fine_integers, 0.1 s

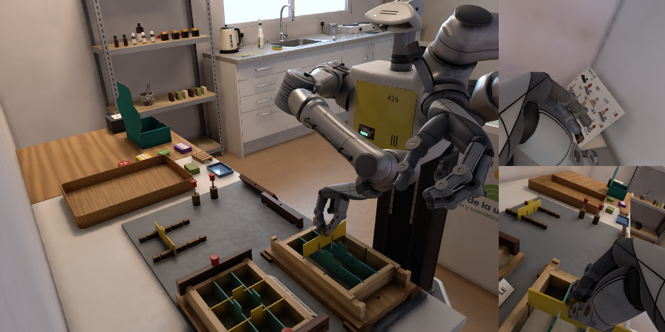R 515 156 906, 31 -5 -95, 1 -100 6, 0, tips 17 42 134, 25 57 135, 7 57 135, -11 47 60. L 660 457 1202, 82 -6 -57, -7 -100 0, 30, tips 15 -28 134, 26 -74 135, 7 -74 135, -11 -43 71. Base. Camera 1069 687 1449, -49 -75 -43, -82 57 -6
51481,15615,90613,30449,359,4801,0,1716,4226,13426,2525,5735,13536,685,5708,13511,-1083,4699,6014,65955,45741,120187,27540,-952,14309,3003,1477,-2764,13436,2568,-7377,13518,696,-7396,13533,-1066,-4328,7147,0,0,0

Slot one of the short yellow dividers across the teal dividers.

51651,15629,90391,30401,369,4719,0,1617,5223,13116,2387,5154,13336,686,5335,13311,-1082,4707,6016,65944,45716,120201,27544,-956,14309,3000,1498,-2819,13361,2565,-7380,13516,694,-7399,13530,-1065,-4327,7156,0,14,0
